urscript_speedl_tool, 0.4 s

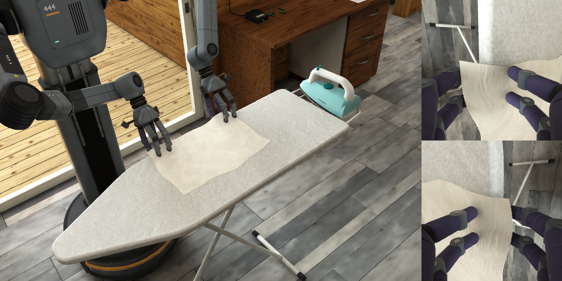R -265 982 1162, 33 83 -45, -50 56 66, 40, tips 22 -29 176, 22 30 176, -22 30 176, -22 -31 176. L -17 984 1346, 34 83 -44, 49 -56 -67, 44, tips 22 31 176, 22 -32 176, -22 -32 176, -22 32 176. Camera 1865, -5 63 77, 100 8 0

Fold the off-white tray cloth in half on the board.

speedl(in_tool([0.002, 0.006, -0.012, 0.00, 0.00, 0.00]), a=5) # right
rq_move(213) # right
set_thumb([0.000, 0.016, 0.000]) # right
set_index([0.000, -0.015, 0.000]) # right
set_middle([0.000, -0.015, 0.000]) # right
set_ring([0.000, 0.015, 0.000]) # right
speedl(in_tool([-0.001, -0.005, -0.014, 0.00, 0.00, 0.00]), a=5) # left
rq_move(209) # left
set_thumb([0.000, -0.016, 0.000]) # left
set_index([0.000, 0.018, 0.000]) # left
set_middle([0.000, 0.015, 0.000]) # left
set_ring([0.000, -0.018, 0.000]) # left
